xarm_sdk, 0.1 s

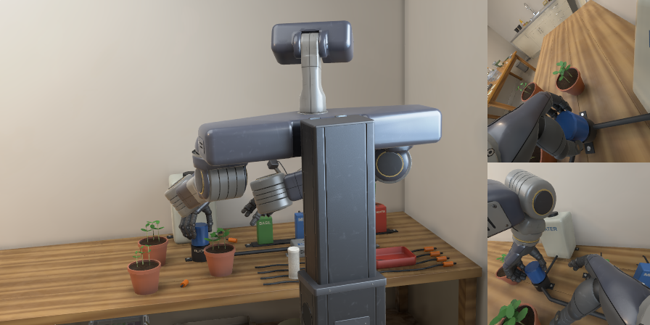R 539 35 139, 5 72 -70, 100 -7 0, 96, tips 15 -12 123, 23 106 124, 6 106 125, -9 40 66, -21 39 59. L 606 186 92, 2 -9 -100, 22 -97 9, 57, tips 16 -11 125, 21 -82 126, 3 -83 125, -12 -76 122, -28 -78 109. Base. Camera -1425 520 754, 95 -23 -21, -25 -97 -5
right.set_servo_cartesian([538.6, 35.5, 139.2, 179.9, -45.8, 85.9])
right.set_gripper_position(850)
right.move_thumb(15.1, -12.3, 123.0)
right.move_index(23.2, 105.5, 124.3)
right.move_middle(5.9, 106.3, 125.3)
right.move_ring(-9.5, 40.1, 65.7)
right.move_little(-21.1, 39.4, 59.4)
left.set_servo_cartesian([606.2, 186.1, 91.8, 174.6, 0.0, 12.9])
left.set_gripper_position(505)
left.move_thumb(15.9, -10.6, 124.8)
left.move_index(21.4, -82.3, 125.7)
left.move_middle(3.3, -83.0, 125.2)
left.move_ring(-12.4, -76.3, 121.6)
left.move_little(-27.6, -78.3, 109.3)
base.move(0.0, 0.0, 0.0)

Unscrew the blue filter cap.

right.set_servo_cartesian([538.5, 35.6, 139.2, 179.8, -45.8, 85.9])
right.move_thumb(14.9, -12.0, 123.1)
right.move_index(23.1, 105.6, 124.3)
right.move_little(-21.0, 39.4, 59.4)
left.set_servo_cartesian([606.2, 184.7, 92.0, 174.5, 0.0, -13.6])
left.set_gripper_position(575)
left.move_thumb(15.2, -5.8, 123.7)
left.move_index(21.4, -85.7, 125.7)
left.move_middle(3.4, -85.9, 125.2)
left.move_ring(-12.4, -86.4, 121.6)
left.move_little(-26.6, -86.3, 109.3)
base.move(-0.1, -0.1, 0.0)
